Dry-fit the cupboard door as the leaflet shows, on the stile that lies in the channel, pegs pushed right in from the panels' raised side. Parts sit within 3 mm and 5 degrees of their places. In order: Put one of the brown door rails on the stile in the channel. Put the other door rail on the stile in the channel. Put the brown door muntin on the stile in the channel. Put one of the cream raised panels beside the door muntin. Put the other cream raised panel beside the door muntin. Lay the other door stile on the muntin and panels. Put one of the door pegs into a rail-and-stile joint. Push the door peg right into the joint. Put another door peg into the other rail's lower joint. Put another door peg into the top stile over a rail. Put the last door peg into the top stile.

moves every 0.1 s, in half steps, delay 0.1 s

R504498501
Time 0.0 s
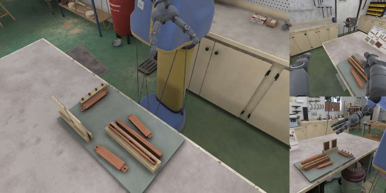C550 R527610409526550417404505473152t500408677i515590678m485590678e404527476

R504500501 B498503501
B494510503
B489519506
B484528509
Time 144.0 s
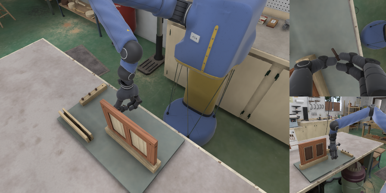C550 R471699400493600498588507547000t500487659i515512661m485506658e434577495

R456484555462540502500
R460488547460538501500
R461488546459536499500
R464488546459532496500e464560645
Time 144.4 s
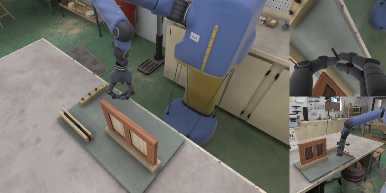C550 R461694412487596474597517515000t500487659i515512661m485506658e423582526

R467490545457530495500e470568647
R467490543458526494500e476580650
R469492540460522492500e485590645
R471494538460522492500e494596644
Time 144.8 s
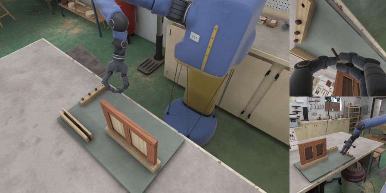C550 R453692421481584449598514487000t500487659i515512661m485506658e417595556

R470492535461520491500
R474492533462516489500
R473494535462516489500
R474494533463514488500
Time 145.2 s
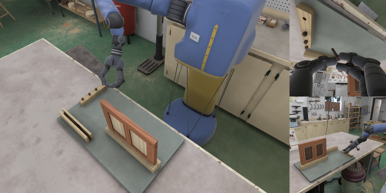C550 R446690429477568430595500469000t500487659i515512661m485506658e418615585

R473492532463514485500
R470492535460514482500
R467492540457512480500
R463492544457512477500
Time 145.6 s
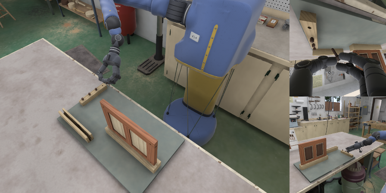C550 R439689436474550417589480460000t500487659i515512661m485506658e426634612

R459492546455510473500
R461502543458508472500t500505497i500492496
R468522535466506479500
R479538522478502486500
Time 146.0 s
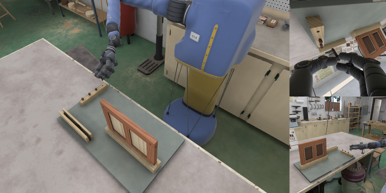C550 R430688445474527407578450463000t500487659i515512661m485506658e441646633

R492546509490500494500
R502540501496500499500
R504520498
R503504500
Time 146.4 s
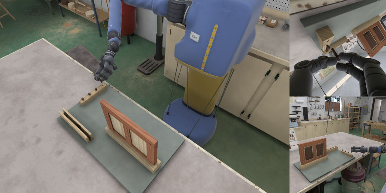C550 R427696449474520406574441467000t500487659i515512661m485506658e442646634

hold
hold
hold
hold
R504496498
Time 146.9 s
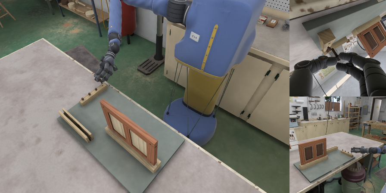C550 R427697449474519405574441468000t500487659i515512661m485506658e442646634

hold
hold
R501508498500500497500
R501518496497498495500
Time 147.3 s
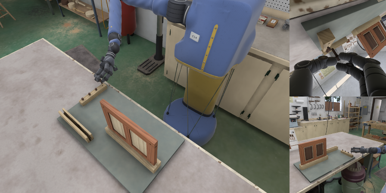C550 R427697448474519405574441468000t500487659i515512661m485506658e441646634

R503516497
R503508500498500499500
R503504500
R503502500
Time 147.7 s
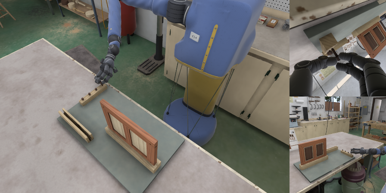C550 R426701448475519405573439469000t500487659i515512661m485506658e440646632

R503500500
hold
hold
hold
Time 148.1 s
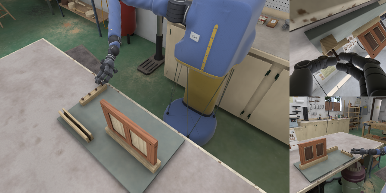C550 R427702448475518405573439469000t500487659i515512661m485506658e440646632

hold
R503498503
hold
hold
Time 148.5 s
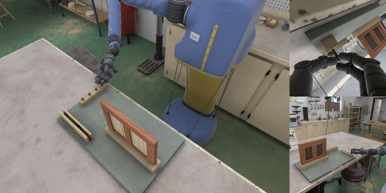C550 R426702448475519405573439469000t500487659i515512661m485506658e440646632

hold
R503502500
R503506500
R503510500
R503510500
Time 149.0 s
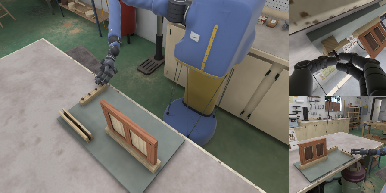C550 R427703448475519405573439469000t500487659i515512661m485506658e439646631

hold
hold
Rt500503498i500494497
Rt500501499i500498499
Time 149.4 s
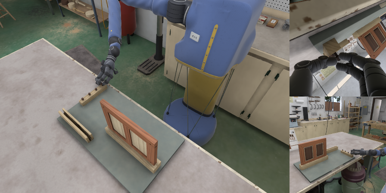C550 R427704448475519405573439469000t500487658i515512660m485506658e439646631

Rt500499500i500501500m500501500
Rt500498500i500502500m500502500
Rt500496500i500503500m500504500
Rt500495500i500504500m500505500
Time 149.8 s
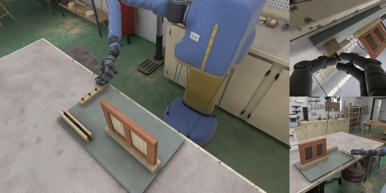C550 R427705448475519405573439469002t500486658i515514661m485507658e439646631

Rt500487501i500511499m500514501
Rt500491501i500509500m500513502
Rt500494500i500506500m500511502
hold
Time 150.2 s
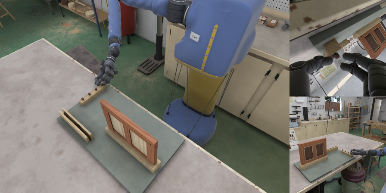C550 R426705448475519405573439469024t500475659i515523660m485520659e439646631

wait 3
Rt500501500
hold
hold
R503470500
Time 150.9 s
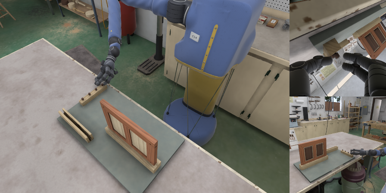C550 R426704448475519405573439469026t500475659i515523660m485523660e439646631

R504444501504500501500
R506448505517498499500e524492533
R505464510529496496500e518486523
R504476511538496495500e504484508
